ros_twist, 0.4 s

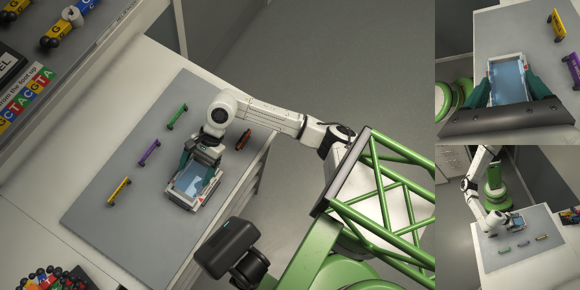R 727 -11 86, 0 65 -76, 100 0 0, 76. Base. Camera 439 283 1303, 21 -31 -93, -83 -55 -1

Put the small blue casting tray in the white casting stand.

twist: {linear: {x: 0.001, y: 0.000, z: -0.025}, angular: {x: 0.00, y: 0.00, z: 0.00}}
gripper: {position: 0.069}
cmd_vel: {linear: {x: 0.000, y: 0.000}, angular: {z: 0.000}}
